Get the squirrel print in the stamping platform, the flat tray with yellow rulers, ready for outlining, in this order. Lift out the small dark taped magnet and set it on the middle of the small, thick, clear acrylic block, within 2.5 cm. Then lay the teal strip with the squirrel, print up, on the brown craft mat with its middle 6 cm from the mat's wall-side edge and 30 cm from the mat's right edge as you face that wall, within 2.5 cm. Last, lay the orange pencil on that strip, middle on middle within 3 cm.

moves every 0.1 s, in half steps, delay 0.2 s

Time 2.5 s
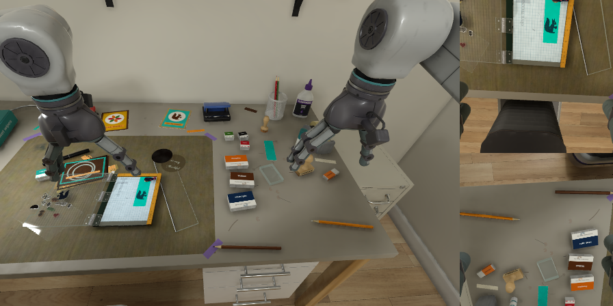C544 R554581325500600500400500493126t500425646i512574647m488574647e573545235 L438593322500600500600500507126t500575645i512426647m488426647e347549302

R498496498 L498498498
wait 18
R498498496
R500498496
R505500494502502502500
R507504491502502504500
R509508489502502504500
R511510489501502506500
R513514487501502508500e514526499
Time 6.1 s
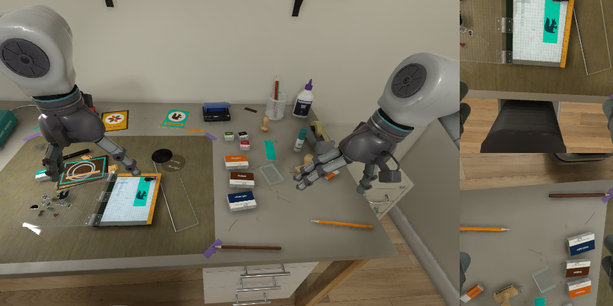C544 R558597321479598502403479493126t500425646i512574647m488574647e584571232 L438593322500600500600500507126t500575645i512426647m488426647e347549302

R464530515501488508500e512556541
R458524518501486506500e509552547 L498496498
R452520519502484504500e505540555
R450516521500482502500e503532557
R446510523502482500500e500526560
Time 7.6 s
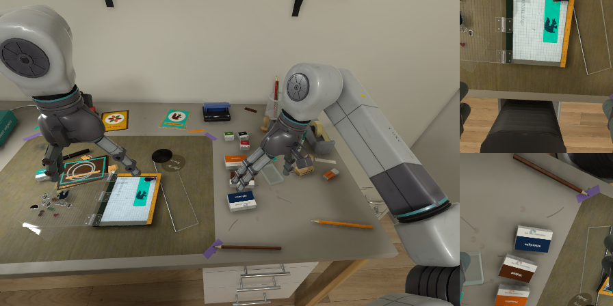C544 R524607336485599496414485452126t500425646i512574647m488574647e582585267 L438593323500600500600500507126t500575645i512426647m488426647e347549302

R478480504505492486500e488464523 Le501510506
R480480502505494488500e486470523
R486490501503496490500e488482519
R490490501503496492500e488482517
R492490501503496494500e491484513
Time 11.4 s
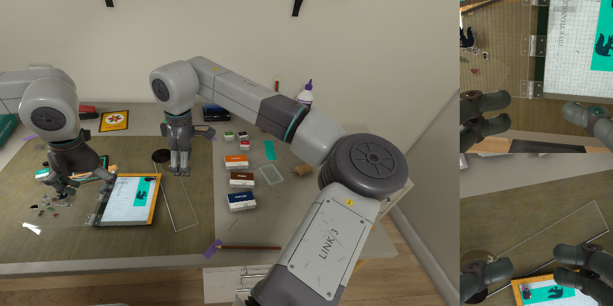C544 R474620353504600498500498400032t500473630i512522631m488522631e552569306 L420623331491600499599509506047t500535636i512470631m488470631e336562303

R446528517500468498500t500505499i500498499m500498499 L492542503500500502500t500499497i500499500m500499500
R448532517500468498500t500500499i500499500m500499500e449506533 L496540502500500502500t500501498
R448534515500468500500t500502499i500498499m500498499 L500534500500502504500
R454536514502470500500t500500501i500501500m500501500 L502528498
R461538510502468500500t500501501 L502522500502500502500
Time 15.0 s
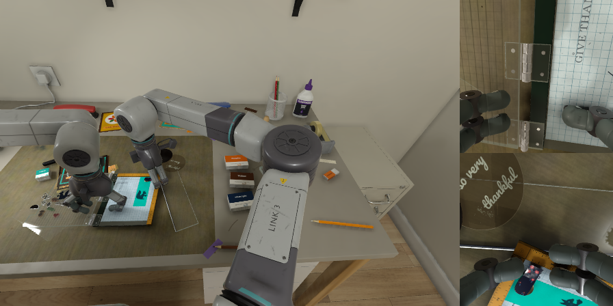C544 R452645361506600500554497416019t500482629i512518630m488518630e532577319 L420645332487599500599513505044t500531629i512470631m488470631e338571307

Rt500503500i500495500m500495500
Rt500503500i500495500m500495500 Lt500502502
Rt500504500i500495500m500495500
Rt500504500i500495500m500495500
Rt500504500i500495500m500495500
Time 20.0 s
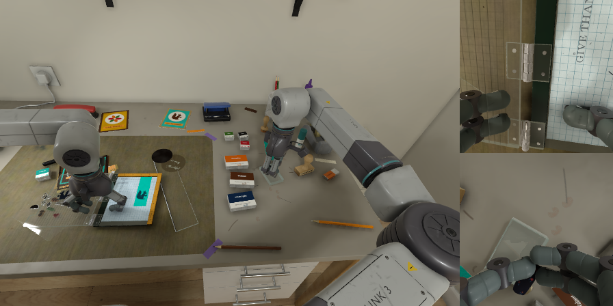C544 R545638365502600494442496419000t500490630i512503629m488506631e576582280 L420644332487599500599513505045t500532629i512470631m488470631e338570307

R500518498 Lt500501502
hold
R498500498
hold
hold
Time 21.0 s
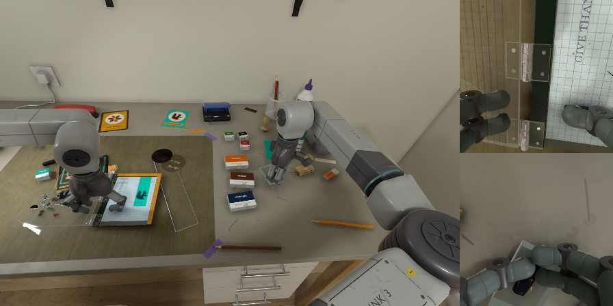C544 R547645365502600494441497419001t500489629i512507630m488507630e577584279 L420644332487599500599513505044t500531629i512470631m488470631e338570307

Rt500493502i500508500m500509500 Lt500502502
Rt500495502
Rm500502500
Rt500497500
hold
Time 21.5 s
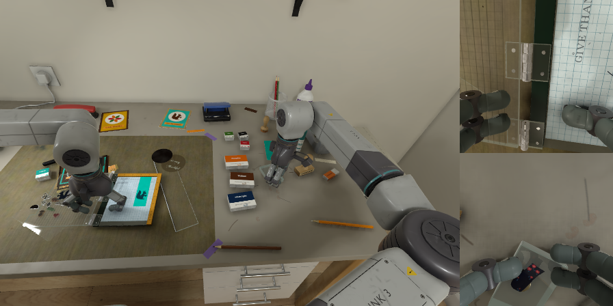C544 R547644365503600494441497419025t500478630i512520631m488520630e577584279 L420644332487599500599513505044t500531629i512470631m488470631e338570307

hold
hold
Rt500500499
Rt500501500 Lt500503502
hold
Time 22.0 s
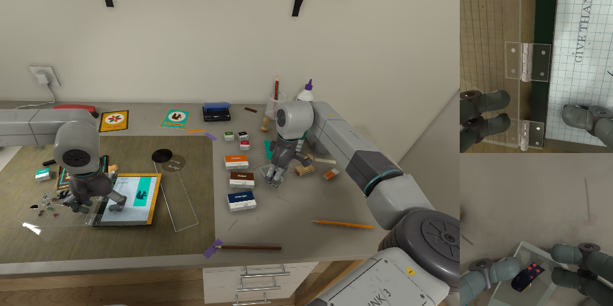C544 R547645365503600494441497419027t500476630i512520631m488520630e577584279 L420644332487599500599513505044t500531629i512470631m488470631e338570307

Rt500502500
hold
hold
hold
hold
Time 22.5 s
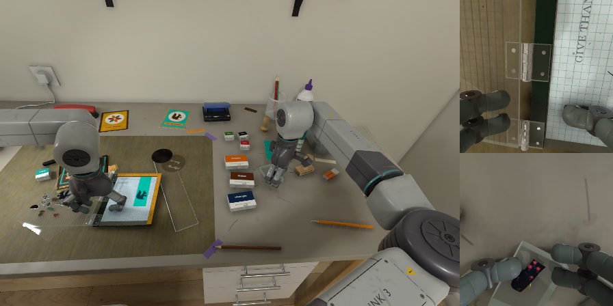C544 R547645365503600494441497419025t500478629i512520631m488520630e577584279 L420644332487599500599513505044t500531629i512470631m488470631e338570307

hold
hold
hold
hold
R498488500t500499500i500502500m500501500
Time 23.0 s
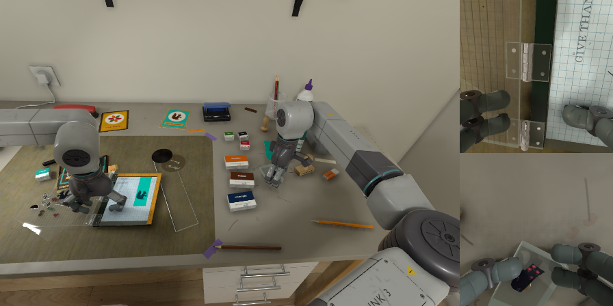C544 R547645365503600494441497419025t500478629i512520631m488520630e577584279 L420644332487599500599513505044t500531629i512470631m488470631e338570307

R498478500t500493500i500507500m500507500
R496462498t500488501i500512501m500512501
R490454497t500486507i500513507m500513507
R476444498500502500500t500484514i500514514m500514514e491480513
R460442498500504500500t500483514i500515513m500516513
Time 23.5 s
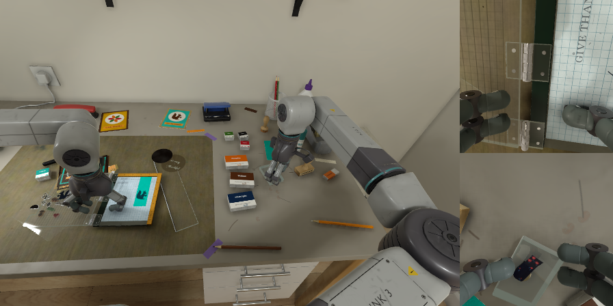C544 R547638365502600494441497419046t500468632i512531633m488530633e577582279 L420644332487599500599513505044t500531630i512470631m488470631e338570307

R442450498502506500500t500482508i500518508m500519508
R430468497502508502500t500482503i500518503m500518503
R426478499502508502500t500481501i500521501m500520501
R422486498500508500500t500483501i500516501m500516501
R420492498500508500500t500487500i500515500m500514500
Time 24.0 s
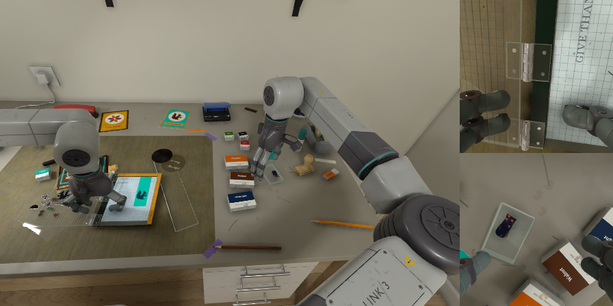C544 R532628365501600495437497423101t500440646i512558647m488558646e573578284 L420644332487599500599513505045t500531630i512470631m488470631e338570307

R420496498502508500500i500509500m500509500e472486537
R422496498502508500500t500495499i500506500m500506500
R422496496502508500500i500502500
R420496498502508502500
R420496498502508502500
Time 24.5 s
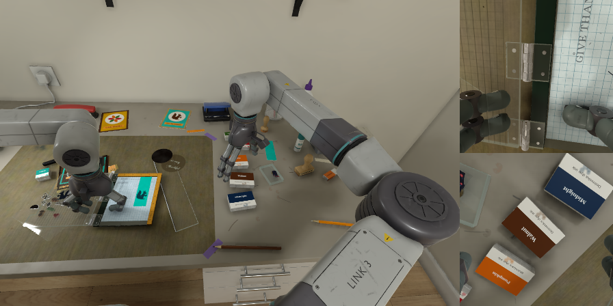C544 R511627365501600496431498428126t500425645i512574647m488575647e567575292 L420644332487599500599513505045t500531630i512470631m488470631e338570307

R420498498502508500500
R420498496502508500500e458486540 Lt500502502
R418496498502508500500
R418496498502508500500
R422498498502508502500
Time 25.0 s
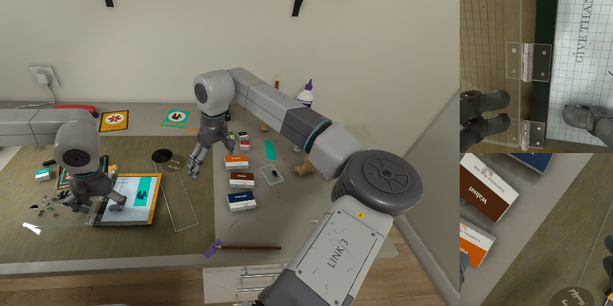C544 R488627365501600498425499434126t500424645i512574647m488575647e558572302 L420644332487599500599513505045t500531630i512470631m488470631e338570307

R422500498502508502500
R420502498502510500500
R422506496502508500500
R428514497502508500500
R434524498502508500500
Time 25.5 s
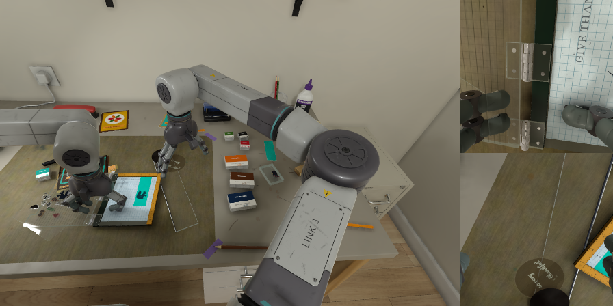C544 R469628365500600499421499439126t500424645i512574647m488575647e546571311 L420644332487599500599513505044t500531630i512470631m488470631e338570307

R452532499502506500500
R470534497502504502500e479512514
R488528499e489508507
R498518498500502500500
R500510498
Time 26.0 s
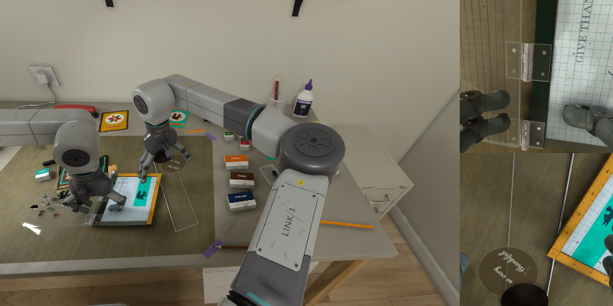C544 R458636365500600500418500443126t500424645i512574647m488575647e538573315 L420644332487599500599513505044t500531630i512470631m488470631e338570307

hold
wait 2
R502500498
R502508498 L498502498
R502516498 L498500498
R502518498
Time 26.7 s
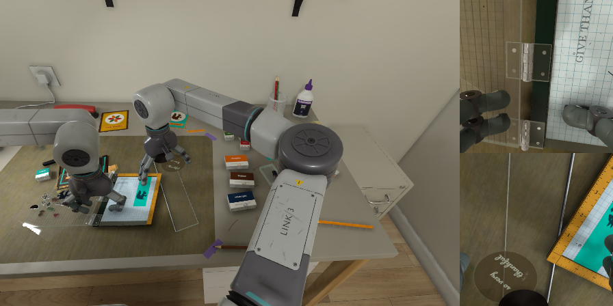C544 R459639365500600500417500444126t500424645i512574647m488575647e538574315 L420644332487599500599513505045t500531630i512470631m488470631e338570307

R500514496 L500500498
R500506496 L500500498500500502500
R501502492m500499500
R500502482
R501500470
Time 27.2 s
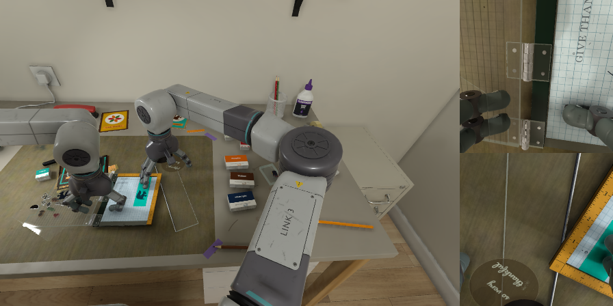C544 R459642365499600500417499444126t500424645i512574647m488575647e539575315 L420644332487599500599513505045t500532630i512470631m488470631e338570307

R502500458
R503500452
R503500450i500499500 L498498498
R503500450
R503500450m500499501 L498500500
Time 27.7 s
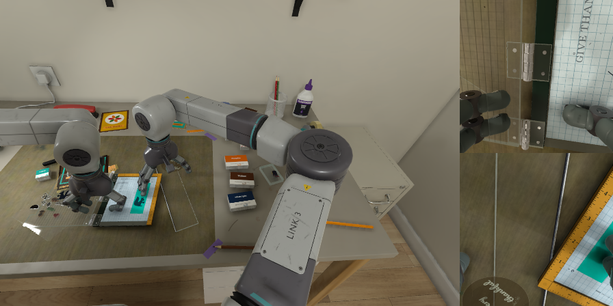C544 R459642356499600500417499444126t500424645i512575646m488574646e544575313 L420644332487599499599513505045t500532630i512470631m488470631e338570307

R501500450i500499501m500498501
R503500450
R502500454 L500500498
R501500464
R500500476i500498500
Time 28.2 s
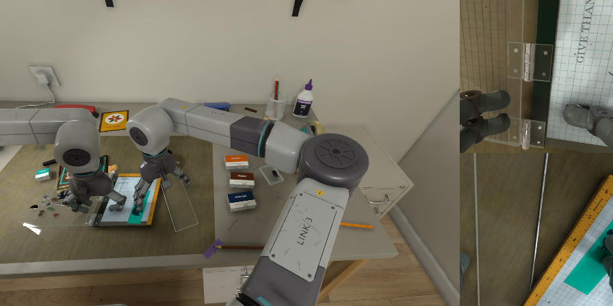C544 R460642344499600500417499444126t500424645i512575647m488574647e548575310 L420644332487599499599513505045t500532631i512470631m488470631e338570307

R501500486
R501500494
hold
Ri500499501m500499500
R501500494
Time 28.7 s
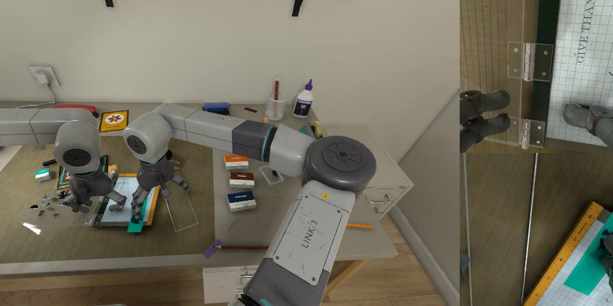C544 R460642340499600499417499444126t500424645i512574646m488574647e549575309 L420644332487599499599513505045t500532631i512470631m488470631e338570307

R500500484 Lt500501500
R500500478
R500500476
R500500476
R500500476
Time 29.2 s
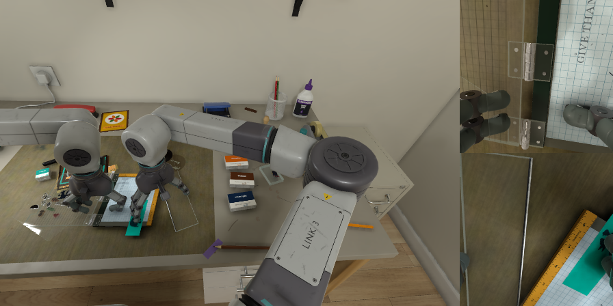C544 R460642336499600499417499444126t500424645i512574647m488574646e550575309 L420644332487599499599513505045t500532630i512470631m488470631e339570307

R502500480
R501500488
hold
hold
Rm500500501
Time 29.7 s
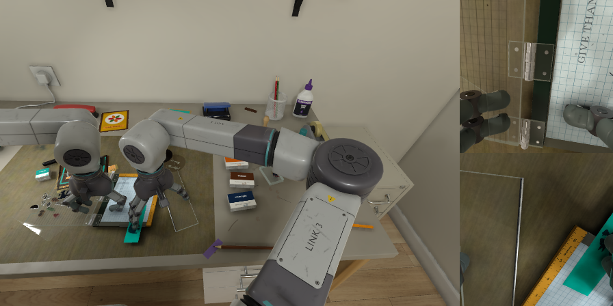C544 R460642333499600499417499444126t500424645i512574647m488574646e551575308 L420644332486599499599514505045t500532630i512470631m488470631e339570307

hold
Lt500500501
hold
R500490498t500507501i500494500m500494500 Lt500501501
R500472498t500512501i500489500m500488500
R514452497502496498500t500512500i500489499
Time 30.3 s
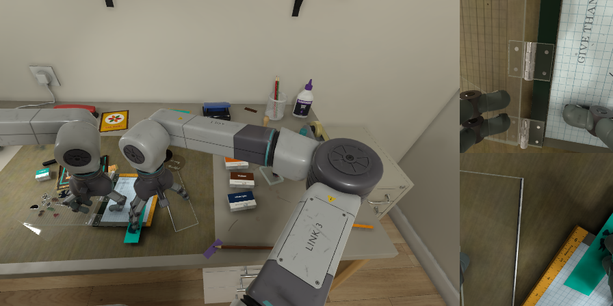C544 R461641333499600499417499444126t500426645i512572647m488573647e551574308 L420644332487599499599514505045t500532630i512470631m488470631e339570307

R539436496502492500500t500509499i500490499m500491499 L498498498
R567440494500488500500t500507499i500489499m500490499
R589460495500484500500t500506500i500488500m500490499
R605476494500482498500t500506500i500487500m500489500e571514429 L500498498t500501500
R611490493500480498500t500506500i500487496m500488498e568518422 L500494498
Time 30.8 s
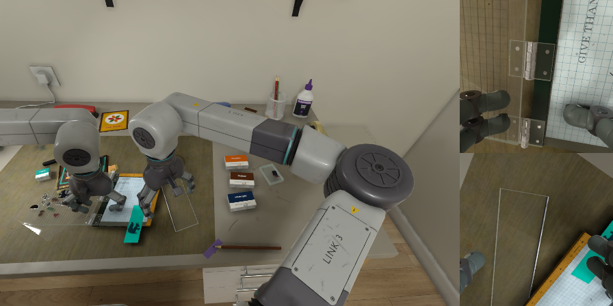C544 R476629332499600500423500436093t500442646i512552646m488553646e561573298 L420644332487599499599514505045t500532631i512470631m488470631e338570307

R609496493500480498500t500507500i500487491m500488494 L500486498
R607498494500480500500t500508500i500487486m500487489 L502482496
R609496495500480500500t500509498i500488488m500487486 L507478493502500498500t500499499
R605496492500480498500t500509495i500489493m500489490 L515480485504500496500
R605498492500480498500t500509491i500490497m500490494 L522482482505500494500
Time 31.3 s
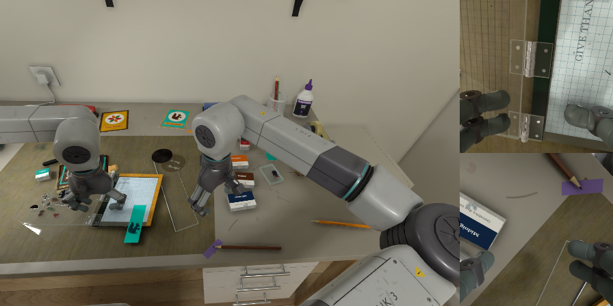C544 R503628331499600501435500424064t500452645i512532633m488534636e579581275 L421641332487599500599513505046t500533630i512470631m488470631e339569307

R607498494498480498500t500510488i500489499m500490498 L528486479503500494500
R609498495498480498500t500512489i500495500m500489500 L533490475503498494500
R609498495500480498500t500510493i500495500m500495500 L539492472
R607496492500480498500t500508497i500496500m500495500 L539494470502500496500
R609496495500480498500t500506499 L539496470505500494500
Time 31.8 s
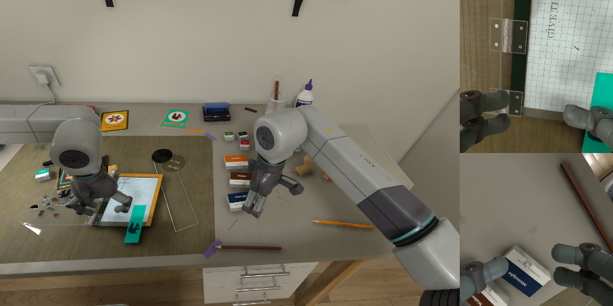C544 R532628330499600500450500413034t500470630i512521631m488520631e585589254 L429638326491600503599509506045t500532630i512470631m488470631e342568308

R605498494500480498500t500505500 L539498472505500494500
R607498494500480498500t500507500e502520462 L539500470503500494500e531494507
R609496493500480500500 L539502472503500494500e531494507
R607496494502480500500t500505500 L535502473e529502509
R607498492500480498500t500501498i500498499m500498499 L531506475503498494500
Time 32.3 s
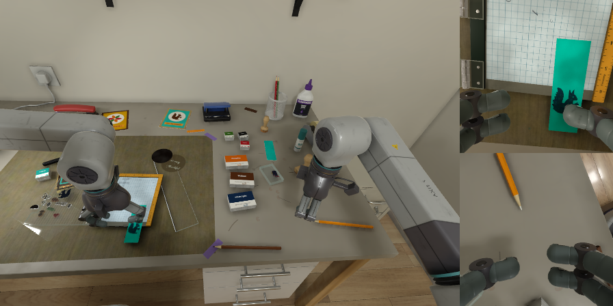C544 R561628329499600500467500406021t500479630i512517630m488517630e586594241 L440638319495600506600504507045t500532630i512470631m488470631e350566310

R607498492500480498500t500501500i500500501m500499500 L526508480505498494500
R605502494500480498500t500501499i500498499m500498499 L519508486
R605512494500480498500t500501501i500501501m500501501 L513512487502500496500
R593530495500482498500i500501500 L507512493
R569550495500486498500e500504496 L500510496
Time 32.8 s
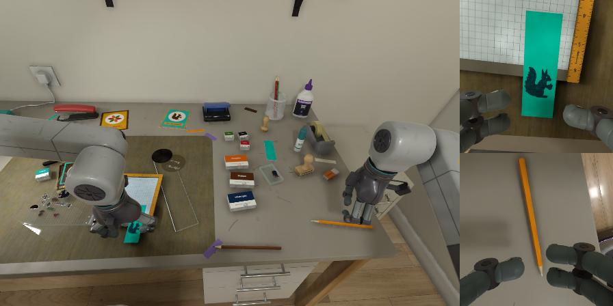C544 R590630327499600500484500401018t500481629i512516630m488516630e586595236 L447641315499600508600501508045t500532630i512470631m488470631e355567312

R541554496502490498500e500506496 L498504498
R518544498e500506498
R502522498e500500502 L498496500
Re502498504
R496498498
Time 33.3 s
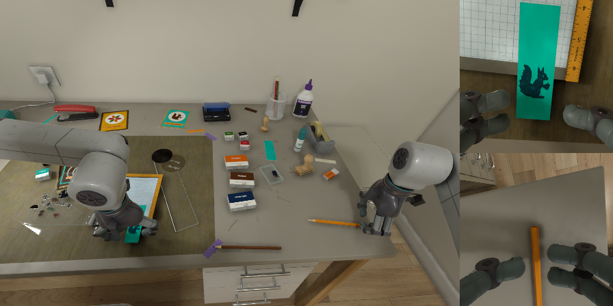C544 R600642327500600500492500400019t500482630i512517631m488517631e586596234 L447643314499600509600500508045t500532630i512470631m488470631e355568312

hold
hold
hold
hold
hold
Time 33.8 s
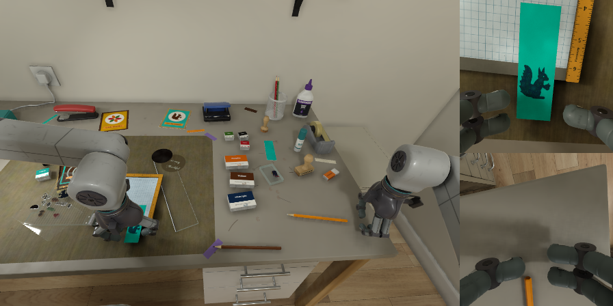C544 R600642327500600500492500400019t500482630i512517631m488517631e586596234 L447643314499600509600500508045t500532630i512470631m488470631e355568312

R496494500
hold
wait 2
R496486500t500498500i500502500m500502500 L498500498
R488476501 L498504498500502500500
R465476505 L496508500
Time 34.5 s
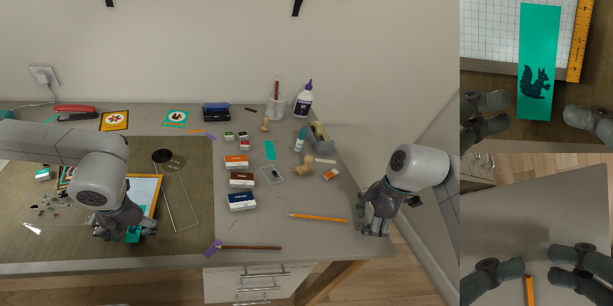C544 R600641327500600500492500400019t500481630i512518631m488517631e586596234 L447643314499600509600500508045t500532630i512470631m488470631e355568312

R443486511 L496510500
R430502515 L498510498
R428516517498498500500 L498508498
R451532509 L498502498502502500500
R478540504500500500500e501506510 Le502504500
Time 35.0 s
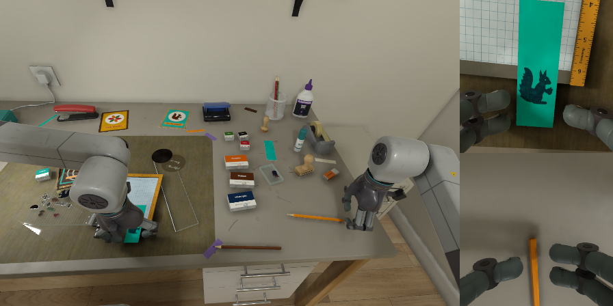C544 R586640330500600500492500400022t500480630i512519631m488519631e586595236 L447646315499600508600500507045t500532630i512470631m488470631e355570313

R496532498 Le504496498
R498518498
hold
hold
hold
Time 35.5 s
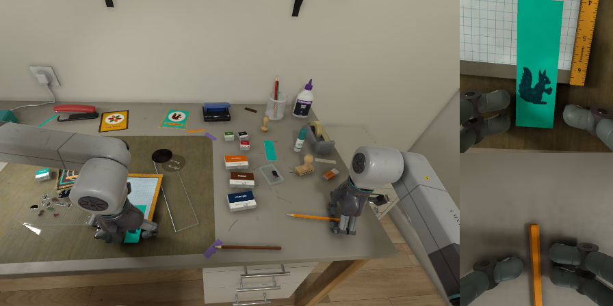C544 R583648331500600500492500400022t500480630i512519631m488519631e586596236 L447646314499600509600500506045t500532630i512470631m488470631e355569312

hold
Rt500504500i500497500m500497500 Lt500495500i500503500m500503500
Rt500506500i500495500m500495500 Lt500493500i500505500m500505500
Rm500495500
Rt500504500i500495500m500495500 Lt500496500i500505500m500505500
Ri500495500m500495500 Li500504500m500504500
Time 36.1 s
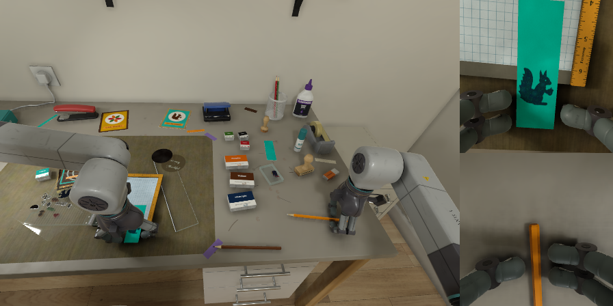C544 R583648331500600500492500400015t500484629i512516631m488516631e586596236 L446646315499600509600500506037t500527630i512473630m488473630e355569312

Rt500503500i500495500m500495500 Lt500498500
Rt500503500i500495500m500495500 Lt500501499i500501500m500501500
Rt500504500i500495500m500495500 Lt500499498i500503499m500503499
Rt500504500i500495500m500495500 Lt500501500i500501500m500501500
R498498498t500500499i500500499m500500499 Lt500498500i500502500m500502500
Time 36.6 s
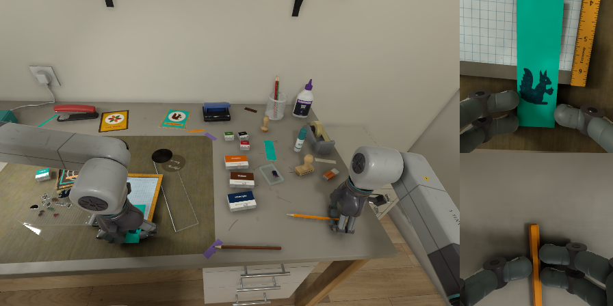C544 R583648331500600500492500400003t500488630i512509631m488509631e586596236 L446646315499600509600500506030t500525629i512477630m488477630e355569312

Rt500502498i500499498m500499498 Lt500497500i500502500m500502500
Lt500499500i500499500m500499500
Rt500503498i500497499m500497499
Lt500501501
hold
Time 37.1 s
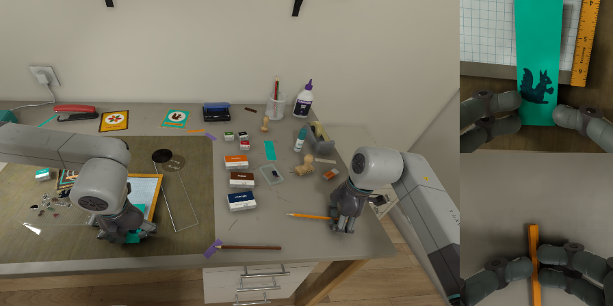C544 R583648331500600500492500400003t500489629i512509630m488508630e586596236 L447646315499600509600500506027t500523629i512478630m488478630e355569312

hold
hold
hold
R498492500t500502499i500498499m500498499 Lt500499499
R498484500 Lt500497499i500501500m500501500
